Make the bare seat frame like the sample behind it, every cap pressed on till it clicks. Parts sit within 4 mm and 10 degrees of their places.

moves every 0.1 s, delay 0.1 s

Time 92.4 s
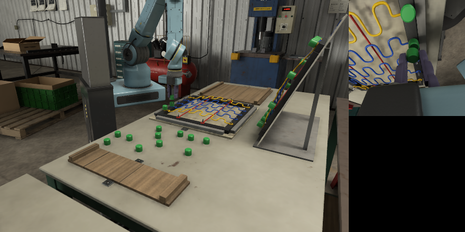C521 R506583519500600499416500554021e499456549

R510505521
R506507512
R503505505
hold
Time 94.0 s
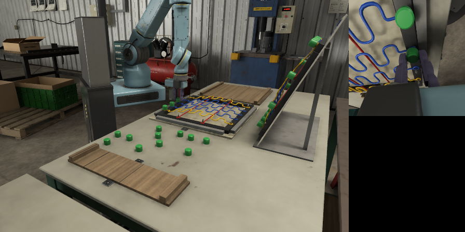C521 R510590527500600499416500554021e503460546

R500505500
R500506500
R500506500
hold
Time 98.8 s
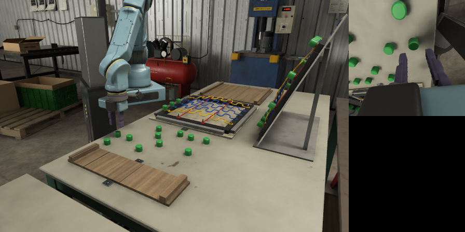C521 R454590448500600500416500554032e471479502

R500517500
R500515500
R499513501
R499509500
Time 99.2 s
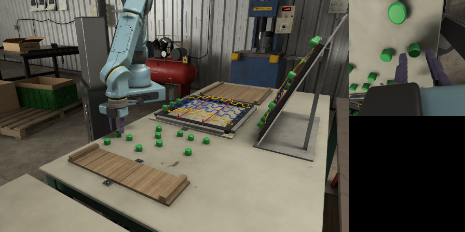C521 R454596448500600500416500554032e470483499

hold
R500501500
hold
hold
R500500500500500500468
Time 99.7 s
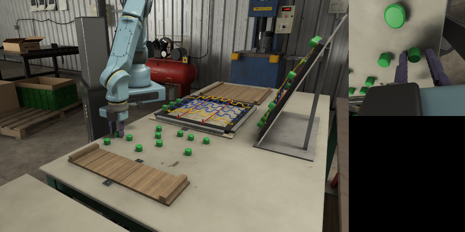C521 R454598448500600500416500554032e470485498

hold
hold
hold
hold
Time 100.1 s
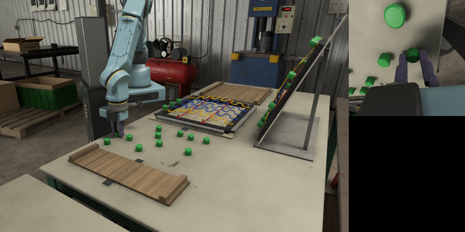C521 R454598448500600500416500554021e470485498

hold
R500494500
R500484501
R504474507
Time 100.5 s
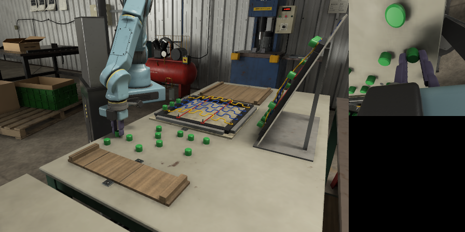C521 R454595448500600500416500554021e470483499

R511465516
R519469527
R525482538
R528494543e512478527
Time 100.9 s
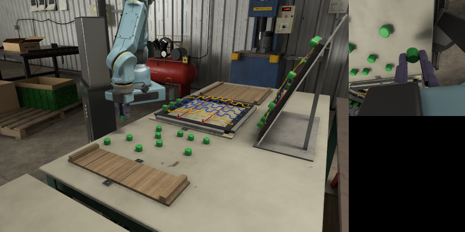C521 R460584457500600499416500554021e473473508

R530498545
R529499545
R530500545
R530500545
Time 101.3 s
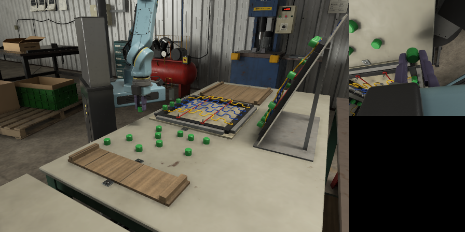C521 R474583476500600499416500554021e480465519

R529500544
R529500545
R529500545
R530500545
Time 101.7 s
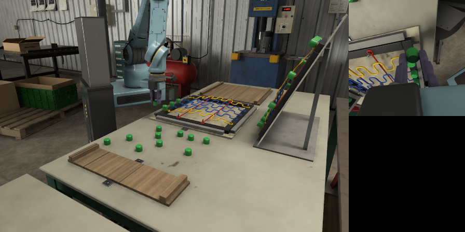C521 R487583495500600499416500554021e487460531

R530500545
R529500545
R529500545
R529500545
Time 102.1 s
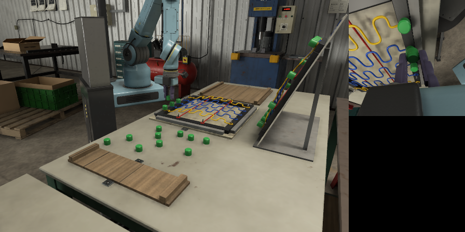C521 R501583515500600499416500554021e494457543

R529500545
R528501542
R524503536
R517505527
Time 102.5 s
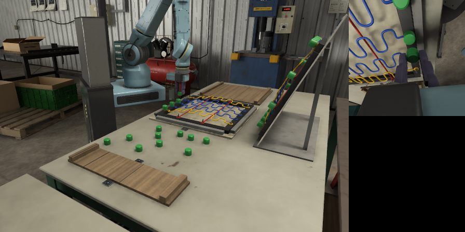C521 R514583533500600499416500554021e502455557

R511507517
R506506508
hold
R500500500
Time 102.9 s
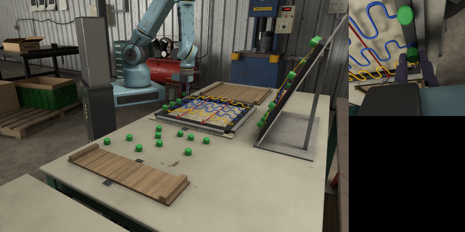C521 R518586539500600500416500554021e506457561

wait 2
R500501500
R500504500
R500506500
R500506500
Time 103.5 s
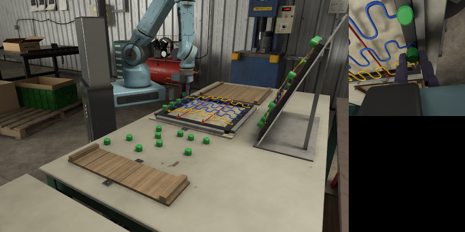C521 R518587539500600500416500554021e507457560

R500505500
R500505500
R500506500
R500506500
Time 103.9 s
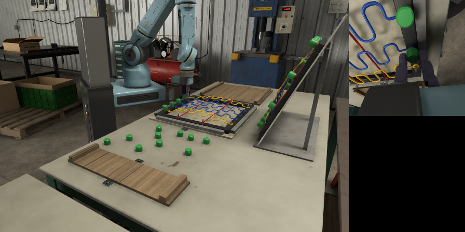C521 R518589539500600500416500554021e508459557

R500506500
R500505500
R500505500
R500506500
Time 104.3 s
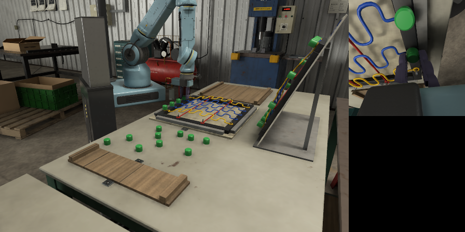C521 R518591539500600500416500554021e509461554

R500507500
R500505500
R500501500
R500499500
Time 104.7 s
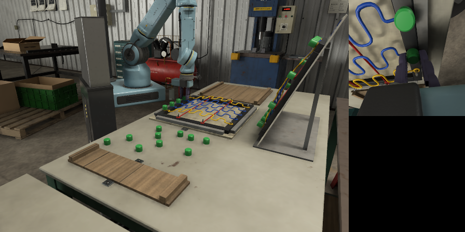C521 R518592539500600500416500554021e509461553

R500498500
hold
hold
R500500500
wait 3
R500500500500500500511
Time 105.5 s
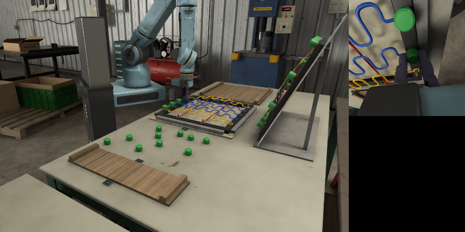C521 R518592539500600500416500554021e509461553

hold
hold
hold
R500496499
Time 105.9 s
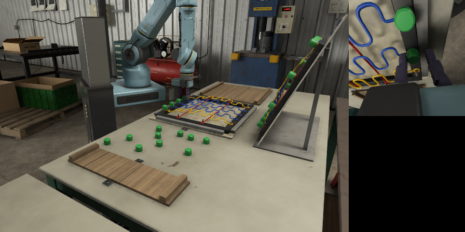C521 R518592539500600500416500554032e509461553

R499487497
R495481489
R485484473
R477490460
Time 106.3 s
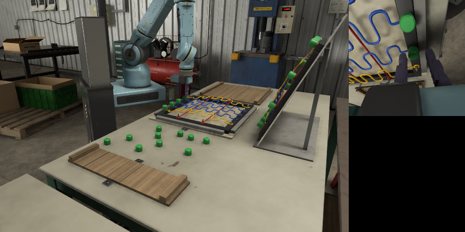C521 R515586534500600500416500554032e505457556

R472495454
R472499454
R472500454
R472500455
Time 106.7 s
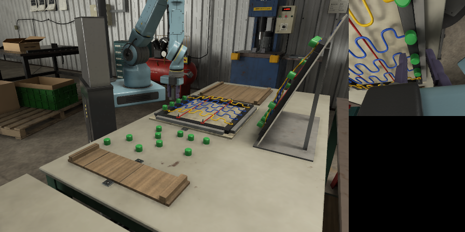C521 R504584517500600500416500554032e499457547

R472500455
R472500455
R472500455
R472500455
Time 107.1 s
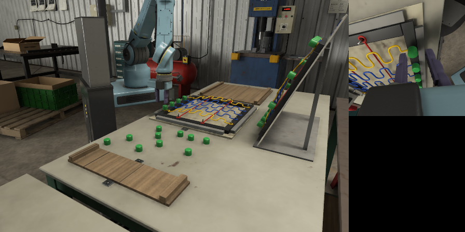C521 R491584497500600500416500554032e491459534

R473500455
R473500455
R473500455
R472501454
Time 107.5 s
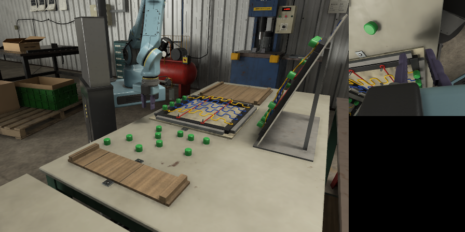C521 R478584478500600500416500554032e485464523

R471501454
R472500455
R472500455
R472500454
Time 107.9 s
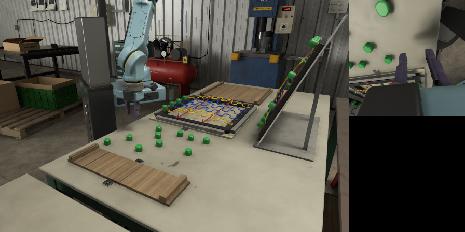C521 R465584458500600500416500554032e479471512

R473500455
R474502458
R477506463
R483510472
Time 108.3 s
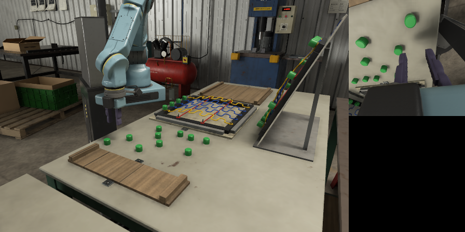C521 R453585439500600500416500554032e471481501

R490512484
R495511492
hold
hold
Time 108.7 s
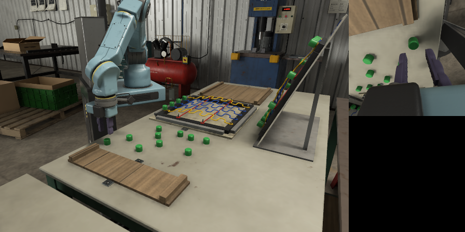C521 R448589433500600500416500554032e467488495

hold
hold
R500507500
R500514500
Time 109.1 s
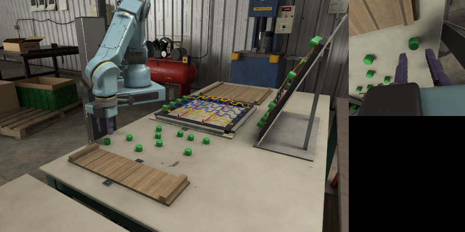C521 R448589433500600500416500554032e467489495

R500518500
R499516501
R499512501
R499509501
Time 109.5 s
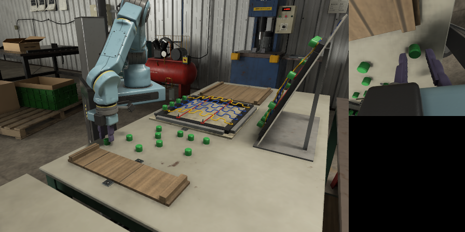C521 R448597433500600500416500554032e467492493

R499505500
hold
hold
hold
R500500500500500500468
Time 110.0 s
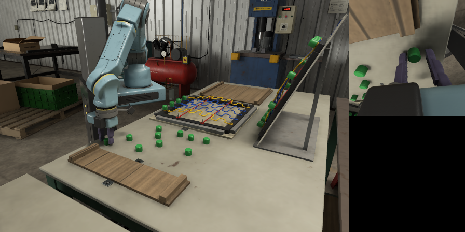C521 R448598433500600500416500554032e467494492

hold
hold
hold
hold
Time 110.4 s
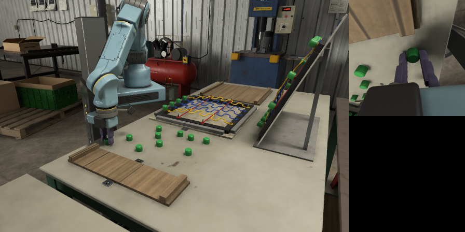C521 R448598433500600500416500554021e467494492

hold
R500494500
R501485500
R504474506
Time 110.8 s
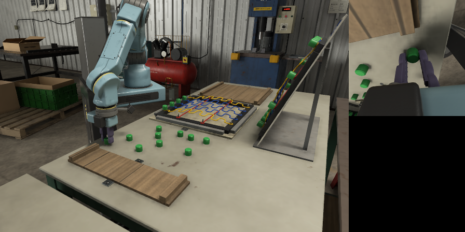C521 R448596433500600500416500554021e467493492

R509466516
R516469527
R523481537
R527493542
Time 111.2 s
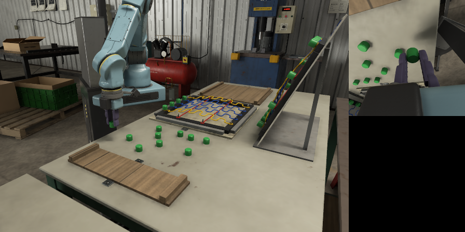C521 R453584442500600499416500554021e470482500

R527498543e513477524
R527500544
R527500545
R528500545
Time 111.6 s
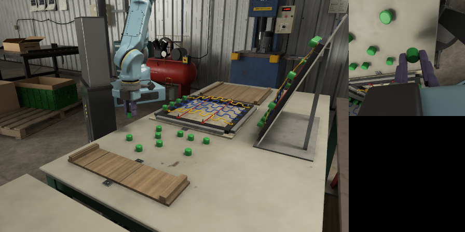C521 R466583461500600499416500554021e477471511

R527500544
R527500544
R527500543
R527500544
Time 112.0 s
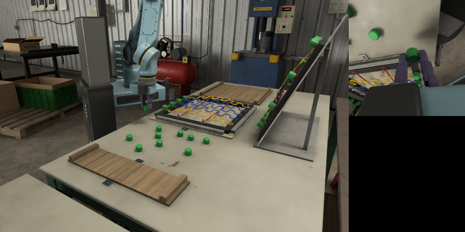C521 R479583480500600499416500554021e484464522

R527500544
R527500544
R526500544
R526500544
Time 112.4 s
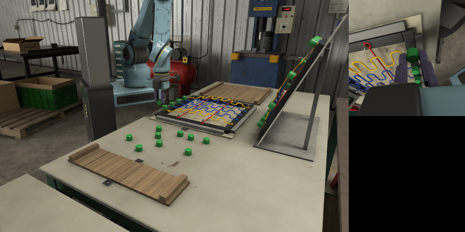C521 R491583499500600499416500554021e490459533

R527500544
R527500543
R527500544
R527500544
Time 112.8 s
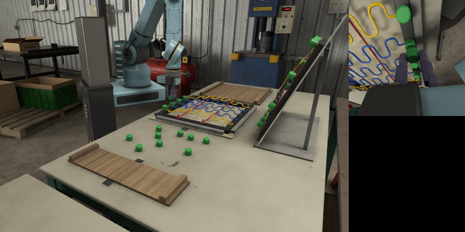C521 R504583518500600499416500554021e497456545

R527500544
R527500544
R527500545
R525501541
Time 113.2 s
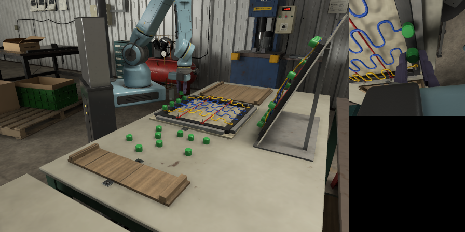C521 R516583537500600499416500554021e504455560

R522502535
R517504527
R510507517
R505507508
